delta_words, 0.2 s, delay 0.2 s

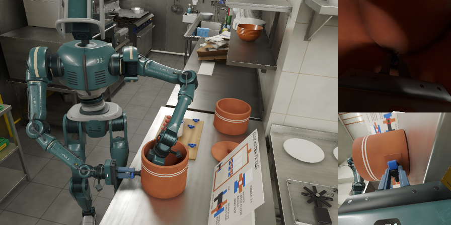R -129 870 918, 100 -1 -1, 1 100 -7, 21. L -52 859 917, -38 93 2, 0 2 -100, 19. Base. Camera 919, 2 51 86, 100 -4 0

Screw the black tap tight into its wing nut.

R right 1 tipaway 52 ccw 1 close 21 L right 0 tipaway 0 close 19 B500500500
